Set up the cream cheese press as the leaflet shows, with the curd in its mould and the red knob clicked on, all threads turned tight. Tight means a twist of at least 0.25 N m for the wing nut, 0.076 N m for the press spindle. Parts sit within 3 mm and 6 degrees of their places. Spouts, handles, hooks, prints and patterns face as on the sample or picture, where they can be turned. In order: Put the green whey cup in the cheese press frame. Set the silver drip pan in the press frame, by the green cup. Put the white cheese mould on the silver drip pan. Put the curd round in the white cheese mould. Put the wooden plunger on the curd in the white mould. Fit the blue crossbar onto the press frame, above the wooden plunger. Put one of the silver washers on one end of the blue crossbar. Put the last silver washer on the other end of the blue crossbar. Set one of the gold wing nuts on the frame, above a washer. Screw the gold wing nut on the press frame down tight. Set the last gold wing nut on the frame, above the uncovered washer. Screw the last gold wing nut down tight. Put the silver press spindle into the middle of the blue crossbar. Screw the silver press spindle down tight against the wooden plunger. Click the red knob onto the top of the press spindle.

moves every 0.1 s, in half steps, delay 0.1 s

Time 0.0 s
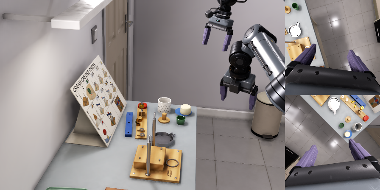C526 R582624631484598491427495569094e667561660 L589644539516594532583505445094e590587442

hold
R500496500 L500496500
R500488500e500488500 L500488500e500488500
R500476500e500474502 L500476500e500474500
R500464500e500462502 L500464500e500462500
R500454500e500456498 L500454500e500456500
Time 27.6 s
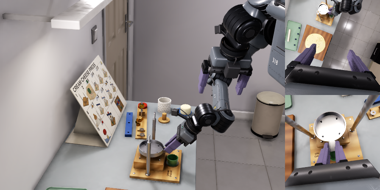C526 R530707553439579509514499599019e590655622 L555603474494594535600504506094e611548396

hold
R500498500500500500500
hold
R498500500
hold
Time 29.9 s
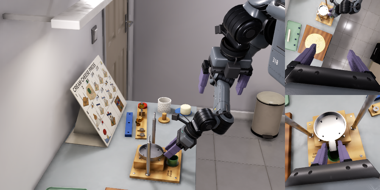C526 R530709553438578509514500599032e587652624 L555603474494594535600504506094e611548396

R506466568502510502510e434426557
R506478597502514502500e472430574
R506490609502516502505e519446583
R506496611502516502500
R503496613501516504505
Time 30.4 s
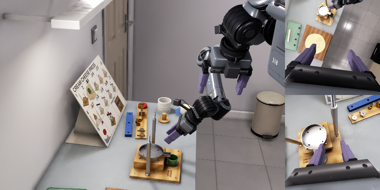C526 R531702575437576517525499597047e586637644 L555602474494594535600504506094e611548396

R505496613503516505500
R501494612503516505505
R500494610503516505500
R503496613503516505505
R503494613501516506500
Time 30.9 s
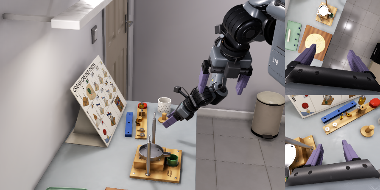C526 R532701606438573528540498592062e605625661 L555602474494594535600504506094e611548396

R503492613501516504506
R503492613501516504500
R504494611501516504505
R504496609501516504500
R504494611501516504505
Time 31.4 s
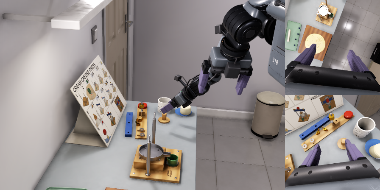C526 R534699637440570539553499585073e610602671 L555602474494594535600504506094e611548396

R504494609501516504500
R504496607503516505504
R504502600503516505500
R501508590502514502500
R499518559500510500500
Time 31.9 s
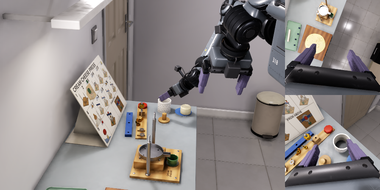C526 R534699666443566548565500576082e606588672 L555602474494594535600504506094e611548396

R497524526500506500500
R501518504
R500506500
hold
hold
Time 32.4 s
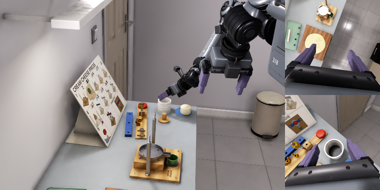C526 R534703671445566551567500574082e607592672 L555602474494594535600504506094e611548396

hold
hold
R500510502502500502500
R497524504
R498534502
R495534503
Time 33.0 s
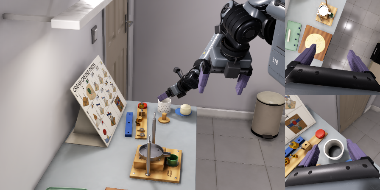C526 R534706672444566551567500574082e609598672 L555603474494594535600504506094e611548396

R495532505
R495528505
R495524503
R498520502
R500512502
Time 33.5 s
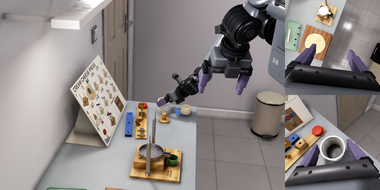C526 R532714673444566551567500574082e612607670 L555602474494594535600504506094e611548396

hold
hold
R500500500500502500484
hold
hold
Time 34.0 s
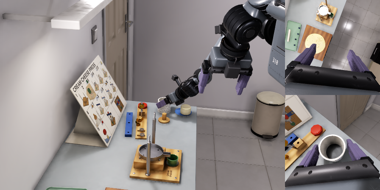C526 R532715673445566551568500573082e612608670 L555602474494594535600504506094e611548396

hold
hold
hold
hold
hold
R500486500
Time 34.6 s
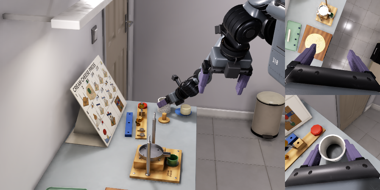C526 R532715673445566551568500573068e612608670 L555602474494594535600504506094e611548396

R503468496500498500500
R518450481500492500500
R536442462500486500500
R549442444500480500500
R553446433500478500500
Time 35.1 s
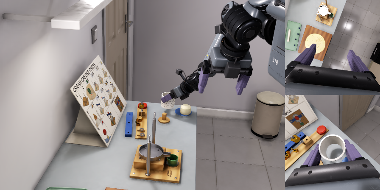C526 R539702665440566546560500580068e608591672 L555602474494594535600504506094e611548396

R546452419500476500500
R530462406500474500500
R513476399500474502500
R498488392500476502500
R488496390500478502500
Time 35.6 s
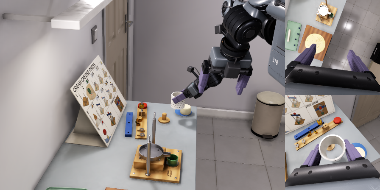C526 R546693640431566530541500591068e610594673 L555603474494594535600504506094e611548396

R480498390500478502500
R479500392500476500500
R481500393500476500500
R482500391500478500500
R482500389500478500500
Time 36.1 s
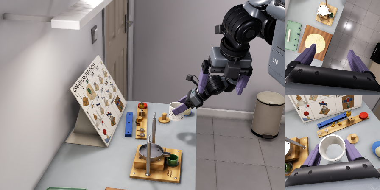C526 R541693610426566515521500598068e618619666 L555602474494594535600504506094e611548396

R482500391500476502500
R481500393500476502500
R481502393500476500500
R479500392500478500500
R470500397500476500500
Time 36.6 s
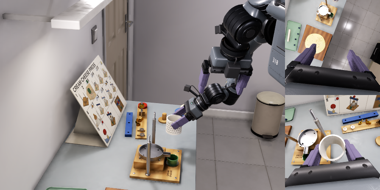C526 R536693580424565499499500600068e619641652 L555602474494594535600504506094e611548396

R458500400500476500500
R441498416500476500500
R428500429498476500500
R420504446498478500500
R426510460500480500500
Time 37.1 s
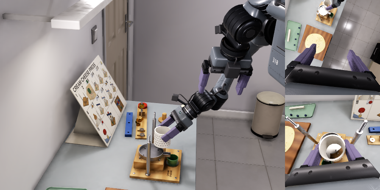C526 R519694558426565483477500597068e607648642 L555602474494594535600504506094e611548396

R451520477500486500500
R479526492498492500500e498506491
R498520502e507504497
hold
R500498502500498500500
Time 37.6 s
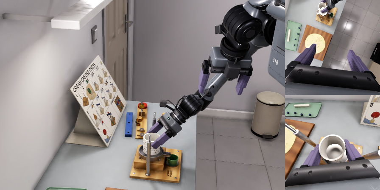C526 R512698554428565477470501596068e605650639 L555603474494594535600504506094e611548396

hold
hold
hold
R498504502500502498500
R498508502
R500514502502502498500
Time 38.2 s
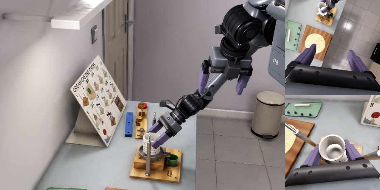C526 R512698555428566477470501596068e605650639 L555602474494594535600504506094e611548396

R502518500
R500514500500500500500
R498510500500500500513
R500506500500500500500
hold
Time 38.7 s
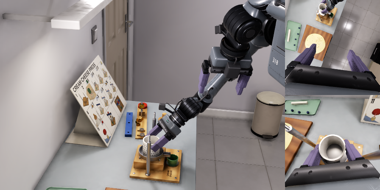C526 R512702555428566478471500596068e605651638 L555602474494594535600504506094e611548396

hold
hold
hold
hold
hold
Re511508494
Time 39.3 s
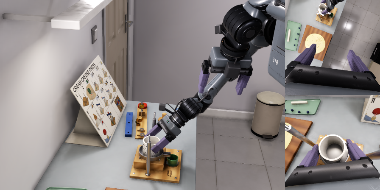C526 R512702555428566478471500596081e605650638 L555602474494594535600504506094e611548396

Re530520481
Re542528471
Re545530468
Re538526469
hold
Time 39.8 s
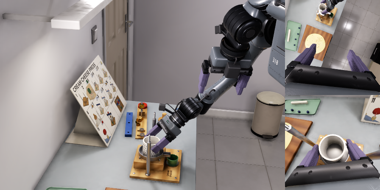C526 R512702555428566478471500596081e614657631 L555603474494594535600504506094e611548396

hold
hold
R504486501
R512472502498502498500e509498506
R535462511495506493500e526494513
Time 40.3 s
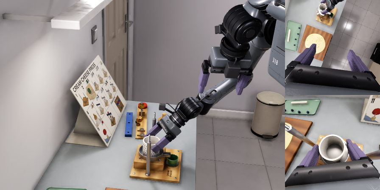C526 R513700555428566478471500596081e616657631 L555602474494594535600504506094e611548396

R562460516494510487497e541490522
R585470526491514482500e556484527
R595480536490518480500e570480527
R592488554490522478500e583478524
R579492568490524476497e595482506
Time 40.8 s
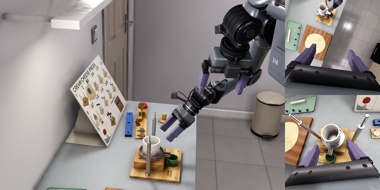C526 R533692562436575481484511598078e633652638 L555603474494594535600504506094e611548396

R561496578492522478500e585486493
R547502584495522481500e550480507
R544504594495522481500e521478518
R542504601496524479500
R546506604496524477500
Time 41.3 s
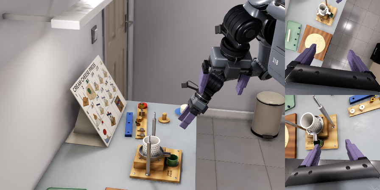C526 R548691585448585488508518598075e646647642 L555603474494594535600504506094e611548396

R544506604494524477496
R545506606494524479500e512436555
R546506604496524479495e515420562
R544504602496524479500e517428548
R542502601496524479500e523440531
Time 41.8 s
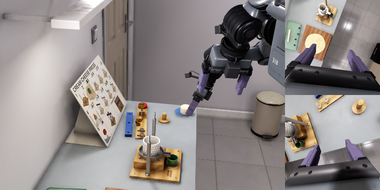C526 R560692613464593494533519593070e650629656 L555602474494594535600504506094e611548396

R542504600494524479500e522448522
R540504601496524479500e516452521
R528508603498526479500e500458524
R513514604498526479497e479468525
R493524601500526480500e450456537
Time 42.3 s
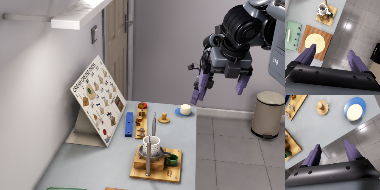C526 R570693641481598496557514581070e652618662 L555603474494594535600504506094e611548396

R474532593502526480500e422452544
R462538582503524482500e412466534
R458540570503522484500
R473538546502516488500
R488534522503510494500
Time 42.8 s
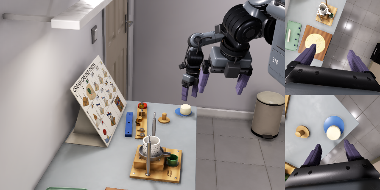C526 R562703663498600499575502566067e630609670 L555602474494594535600504506094e611548396

R499524506
R500510500
R500502500500500500500
hold
hold
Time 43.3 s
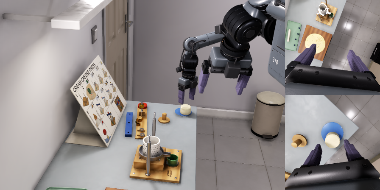C526 R561707665500600500577500564067e628609670 L555602474494594535600504506094e611548396

hold
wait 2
Re508524491
Re515546483
Re514552478
Re510552478
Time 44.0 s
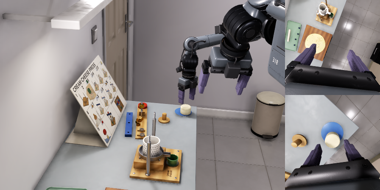C526 R561707665499600500577500564067e631617667 L555602474494594535600504506094e611548396

R500500500e505538483
Re501516492
hold
hold
hold
R500512498e495490505
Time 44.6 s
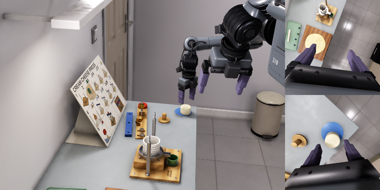C526 R561707665500600500577500564067e632622665 L555602474494594535600504506094e611548396

R500526498500502498500e488482510
R502534500e484478511
R500534500498500500497e486482510
R502530500498500500496e491492504
R502524500
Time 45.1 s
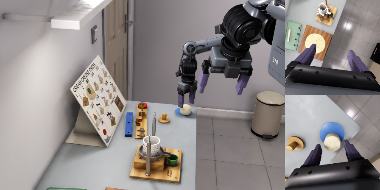C526 R561715665501600499577500563067e628618667 L555603474494594535600504506094e611548396

R500514500
R498504500500500500497
hold
R500500500502500500497
hold
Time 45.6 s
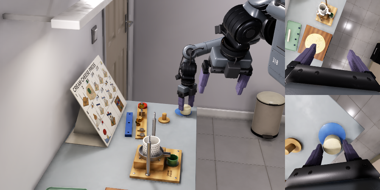C526 R561717665501600499578500563057e628618667 L555602474494594535600504506094e611548396

R500500500500500500497
hold
R500500500500500500497
hold
hold
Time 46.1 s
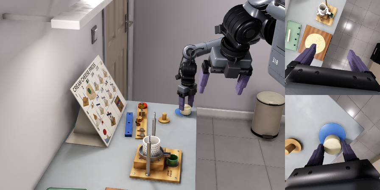C526 R561717665501600500578499563052e628618667 L555602474494594535600504506094e611548396

R500500500
R500500500500500500497
R500500500500500500496
hold
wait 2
Re507514493
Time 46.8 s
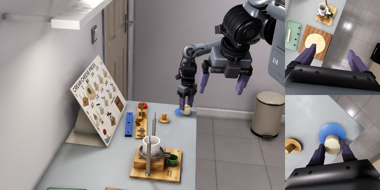C526 R561717665501600500578499563047e628618667 L555602474494594535600504506094e611548396

Re513528486
Re512534482
R500490500
R500476500e500476512
R501460482500494500500e495444528
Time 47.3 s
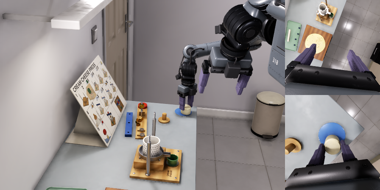C526 R562716664501600500578500563048e630621665 L555602474494594535600504506094e611548396

R503450452500484500500e492430531
R506450424500478500500e490444522
R509456410498476500500e485458515
R510460404498474500500e480470510
R508460404500474500500e470480507
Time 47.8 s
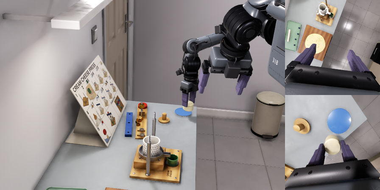C526 R563703647500600500566500575048e626608671 L555603474494594535600504506094e611548396

R502462403500474500500e450474507
R494464401498474500500e421454508
R493472419498478500500e424456504
R492482448500486500500e454492497
R491490460500490500500e479536490
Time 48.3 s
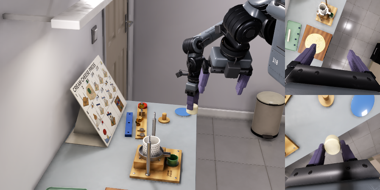C526 R563694623500600500547500588048e610600672 L555602474494594535600504506094e611548396

R490492457498488500500
R488492457498488500500e475546481
R485492459500488500500e458518486
R483492460500488500500e448500486
R481492460500490500500e446494486
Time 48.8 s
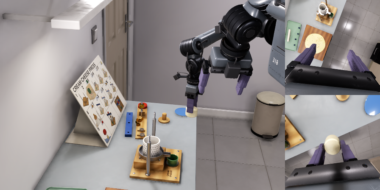C526 R560692612500600500537500593048e602609667 L555603474494594535600504506094e611548396

R481492458500490500500e444494483
R482494456500488500500e442494481
R481494452498486500500e441490479
R477492449498486500500e436490472
R475492449500486500500e435492467
